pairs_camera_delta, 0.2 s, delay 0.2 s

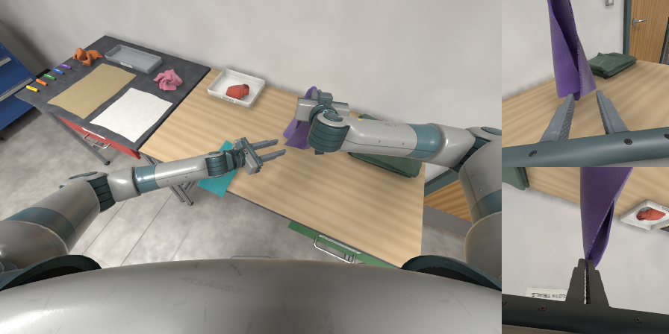R 207 -230 646, 16 -60 78, -98 -15 9, 4. L 105 -75 779, 84 -26 48, 48 77 -43, 42. Base. Head 0 60. Camera 1609, 0 -50 -87

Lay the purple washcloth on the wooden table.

R: position x=+0 y=+0 z=+0 grip=+2 | L: position x=+2 y=-8 z=-2 rotation rx=-2.4 ry=+4.2 rz=+14.2 grip=-4 | base forward=+0 left=+0 turn_left=+0.0
